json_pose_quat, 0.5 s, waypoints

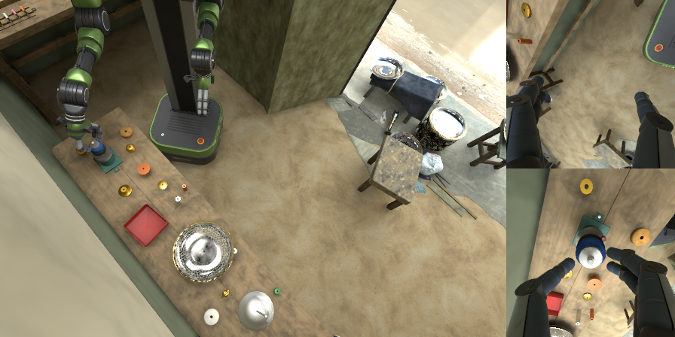R 615 -144 176, 0 0 -100, -99 13 0, 46, tips 0 -32 146, 12 31 147, -12 31 147. L 329 246 157, 43 4 -90, -90 -9 -43, 126, tips 0 75 145, 12 -74 147, -12 -74 147. Base. Camera 1081 479 1226, -41 2 -91, -14 99 9
{"right": {"position": [0.615, -0.144, 0.176], "rotation": [0.002, 0.661, -0.751, 0.000], "gripper": 0.046, "thumb": [0.000, -0.032, 0.146], "index": [0.012, 0.031, 0.147], "middle": [-0.012, 0.031, 0.147]}, "left": {"position": [0.329, 0.246, 0.157], "rotation": [0.164, -0.723, 0.655, -0.149], "gripper": 0.126, "thumb": [0.000, 0.075, 0.145], "index": [0.012, -0.074, 0.147], "middle": [-0.012, -0.074, 0.147]}, "base": [0.000, 0.000, 0.000]}

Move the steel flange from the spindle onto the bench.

{"right": {"position": [0.614, -0.145, 0.164], "thumb": [0.000, -0.032, 0.145]}, "left": {"position": [0.329, 0.246, 0.158]}}
